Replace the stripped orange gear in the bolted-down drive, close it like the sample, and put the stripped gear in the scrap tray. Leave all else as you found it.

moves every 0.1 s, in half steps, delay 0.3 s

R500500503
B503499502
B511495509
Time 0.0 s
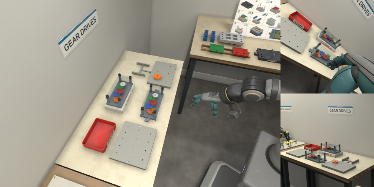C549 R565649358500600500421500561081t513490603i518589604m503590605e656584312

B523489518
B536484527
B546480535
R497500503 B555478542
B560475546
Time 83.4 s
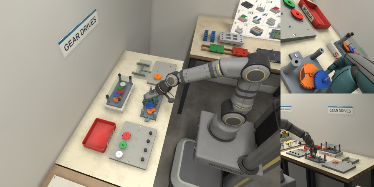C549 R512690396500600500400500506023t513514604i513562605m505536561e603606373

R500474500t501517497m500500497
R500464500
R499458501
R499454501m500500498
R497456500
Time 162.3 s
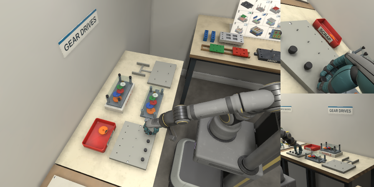C549 R512691355496600502405496530010t512528605i520551605m505550606e610611344

Rt502520493i498494497m500492496
hold
hold
R499496501t502517494i498492497
R499492501
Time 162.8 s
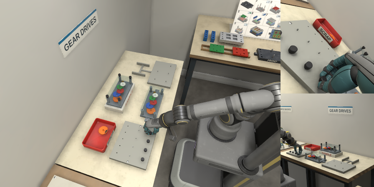C549 R512691355496600502405496530007t513530604i520550605m506549605e610611344

R499484501
R499476504
R499466504
R500460506
R503458517
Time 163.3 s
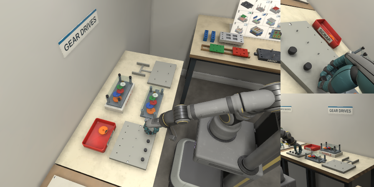C549 R512690355496600502405496530007t513530605i520550605m506549605e611611344

R508458532
R515454556
R522450579
R528446598
R532448617
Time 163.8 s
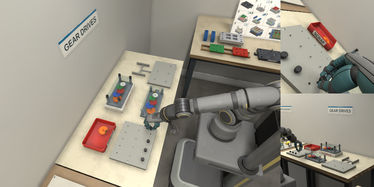C549 R513682358496600502405496530007t513530605i520550605m506549605e614611345

R535462628
R538478636
R539492639
R539500642
R539506642
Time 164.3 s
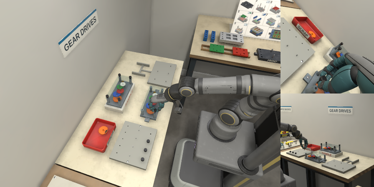C549 R519672378496600501405496530007t513530605i520550605m506549605e620610351

R538510636
R535512625
R529514605
R523520580
R515522556
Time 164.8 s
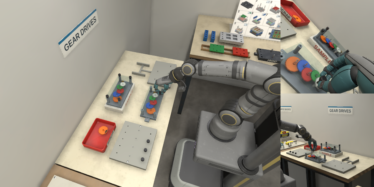C549 R526672406496600501405496530007t513530605i520550605m506549605e619607360

R509518534
hold
R500504506t501516494i499492497
hold
hold
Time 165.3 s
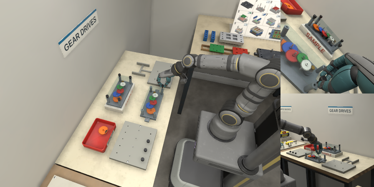C549 R531676419496600501405496530007t513530605i520550605m506549605e615606366

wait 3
R500502500
R500506500
R501508499
R500508500
hold
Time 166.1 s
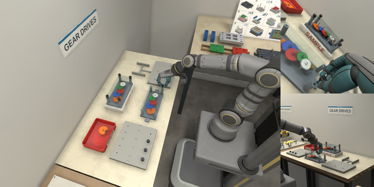C549 R531676420496600502405496530007t513530605i520550605m506549605e615606366

R499504501
R499504501
R500504500
R500506500
R500506500
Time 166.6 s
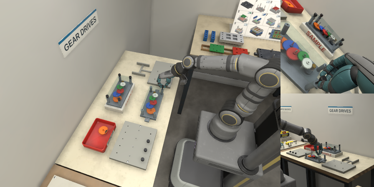C549 R531678419496600502405496530007t513530605i520550605m506549605e615606366

R500508503
R500510503
R499510501
R499510501
hold
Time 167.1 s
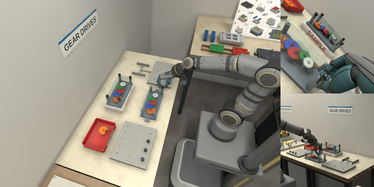C549 R531679419496600502405496530007t513530605i520550605m506549605e615606366

hold
hold
Rt501515495m499493497
Rt500507498i499496499m499497499
R500498500t500499500i500501500m501500500
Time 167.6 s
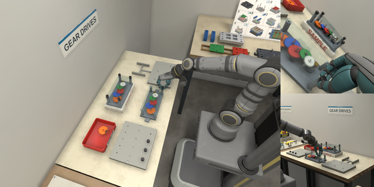C549 R531680419496600502405496530007t513530605i520550605m506549605e614606367

Rm501501500
R500496500t500499500i500502500m501502500
R499490501t500499500i500502500m500502500
R499484501t500497500i500503500m500503500
R499478501t500491499i500508499m499508499
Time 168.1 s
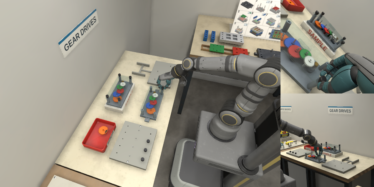C549 R531680419496600502405496530010t513528605i521551605m506550606e614606367

R499474499t500493500i500506500m499507500
R494474486i500503500
R489476468m500501500
R483482442
R477488420
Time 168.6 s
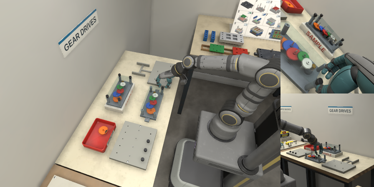C549 R531677419496600502405496530025t513521605i521559605m505558605e615606366

R469494399
R465498383
R462502375
R462506372e506510462
R462508369e499508463
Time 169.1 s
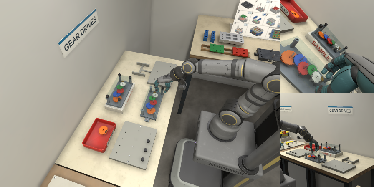C549 R527674405496600502405496530025t512520605i521558605m505558605e619607361

R462510369497498500500e494508463
R462516369
R462522372
R462528372
R463532376
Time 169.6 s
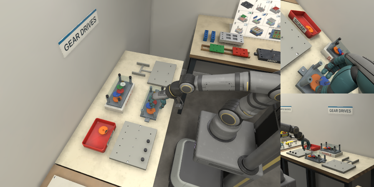C549 R519675380496600502405496530025t512520605i521558605m505558605e620609354

R465534383
R469536396
R477536417
R482534438
R489532462
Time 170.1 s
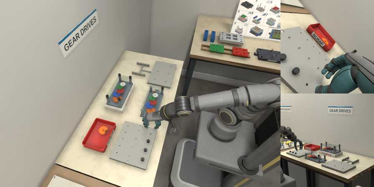C549 R512681355496600502405496530025t512520605i521558605m505558605e615610347

R494530483
R497526494
R499524501
R499518501
R500514503
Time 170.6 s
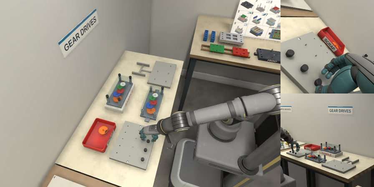C549 R509687344496600501405496530025t512520605i521558605m505558605e610612342

R500508503
hold
hold
hold
Rt500507499i499495500m500495500
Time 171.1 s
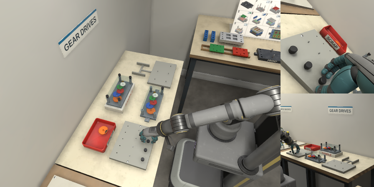C549 R509691344496600501404496529025t512520605i521558605m505558605e608613341

hold
Rt500506500i500495500
Rt500504500i500495500m500495500
Rt500503500i500495500m500495500
Rt500504500i500495500
Rt500501500i500495500m500495500
Rt500504499i500498499m500499499
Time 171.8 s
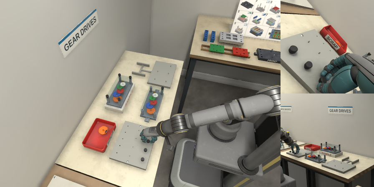C549 R509691344496600501404496529014t513527605i520552605m505553605e608613341

Rt501510497i499496498m500496498
Rt502516494i498494497m499494496
Rt502516494i498493497
R499496501t502516494i498492497m499492497
R500488503
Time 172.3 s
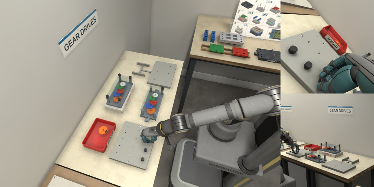C549 R509691344496600501405496529009t512528605i520549605m506549605e608613341

R500480503
R500470503
R500464503
R497460509
R495460520
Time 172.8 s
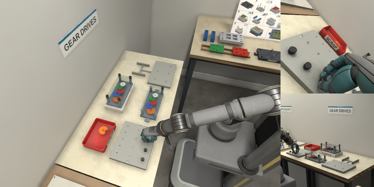C549 R509690344496600501404496529007t513530604i520549605m505549605e609612341

R492460540
R490460562t500514495i499491497
R485462585
R483462605
R480466619
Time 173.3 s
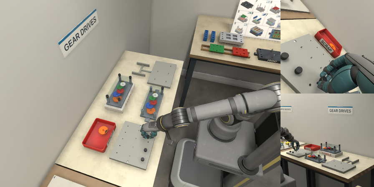C549 R509682347496600501404496529007t513530604i520549605m505549605e611611344

R480470625
R479478621
R483490608
R485502588
R490516565
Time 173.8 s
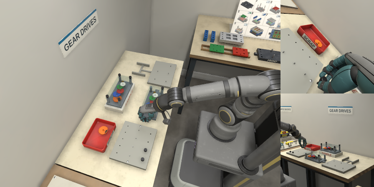C549 R505675366496600501404496529006t513530604i521548605m505549605e608607355

R492520543
hold
hold
hold
hold
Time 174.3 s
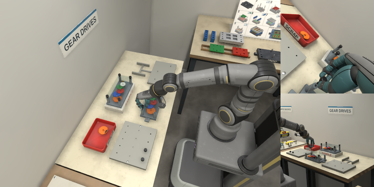C549 R503675383496600501404496529006t513530604i521548605m505549605e604606364

hold
R500504500
R500506500
R500508500
R499506501
R499506501m500492496
hold
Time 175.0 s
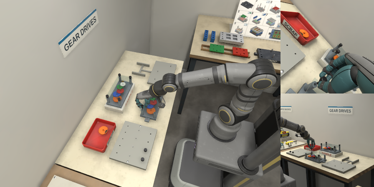C549 R502677384496600501404496529006t513530604i521548605m505549605e603606365

R500504503
R500504503
R500506503
R499506501
R500508500
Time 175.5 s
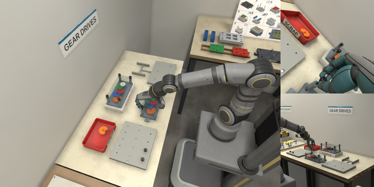C549 R502678384496600501404496529006t513530604i521548605m505549605e603606365

R500510500
R500510500
R499510501
hold
hold
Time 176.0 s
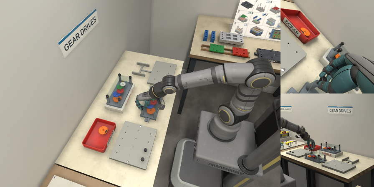C549 R502679384496600501405496529006t513530604i521548605m505549605e602606366

hold
hold
Rt500507498i499496499m500496498
R501498501t500499500i500499500m500499500
Ri500501500m500501500
R500496500t500499500i500502500m500502500
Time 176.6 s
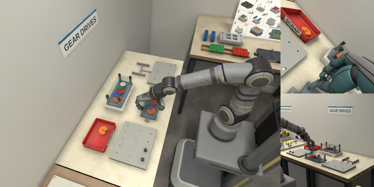C549 R502680384496600501404496529006t513530604i521548605m505549605e602606367

R499490501t500499500i500503500m500503500
R499484501t500498500i500503500m500503500
R499476501t500493500i500508500m500508500
R500472497t500494500i499507500m500506500
R501472484m501505500
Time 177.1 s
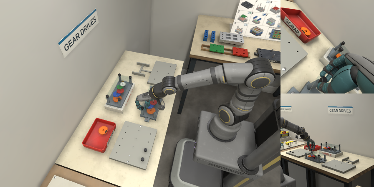C549 R502680384496600501405496529011t512527604i521550605m505552605e602606366

R503474465
R504484435
R506494409
R507508385e516510446
R508520367e514514439
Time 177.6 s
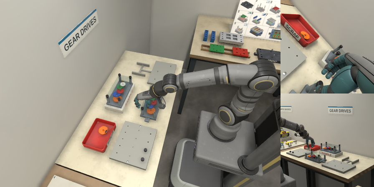C549 R503675381496600501404496529024t512521604i520558605m505558605e604606363

R510528357e508518433
R510534357e506520433
R508538367e503522433
R507540382e499526438
R506542406e496524446
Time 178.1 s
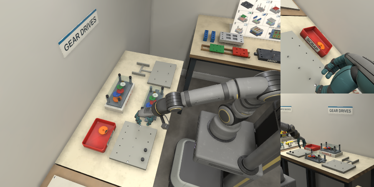C549 R504677357496600501405496529025t512521604i520558605m505558605e607608353

R506540431e496522458
R503536459e495516470
R501532482e494510480
R500528494e493506487
R499524501e493504493
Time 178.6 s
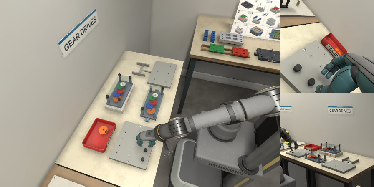C549 R506685336496600501405496530025t512521604i520558605m505558605e607613341

R499518501e494504494
R500514503e496504496
Re497502497
R500504503
hold
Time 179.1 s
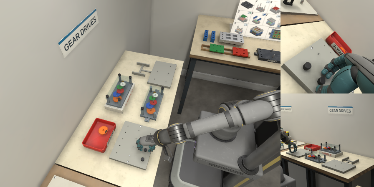C549 R506690334496600501405496530025t512521604i520558605m505558605e605614338

hold
Rt500503500i500497500m500497500
Rt500505500i500495500m500495500
R499498504m500495500
Rt500505500i500495500m500494500
Rt500504500i500495500m500494500
Rt500504500i500495500m500494500
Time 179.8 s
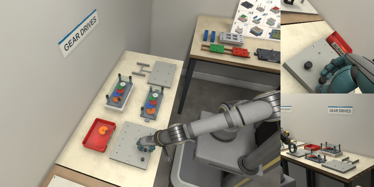C549 R506691334496600501404496529019t513523604i520554605m505555606e605615337

Rt500504500i500495500m500494500
Rt500499500i500500499m500494500
Rt500502499i499498499m500499499
Rt501509497i499495498m500497497
Rt502516495i499493498m499496497
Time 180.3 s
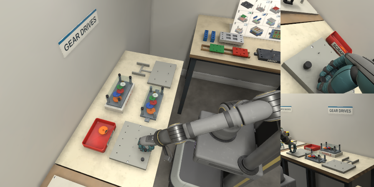C549 R506691334496600501405496529009t513527605i521550606m506548606e605615338

Rt501513496
hold
R499496501i498493498m500495498
R499492501i498492498
R499484501t501512496
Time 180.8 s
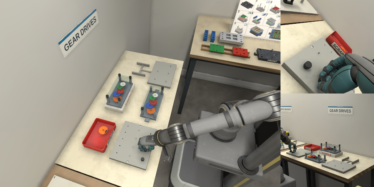C549 R506691334496600501405496529007t513529604i521549605m505547605e605615338

R501478501i498492497
R501468501
R502462504t501513496i498492497
R500462517
R501462537m500494497
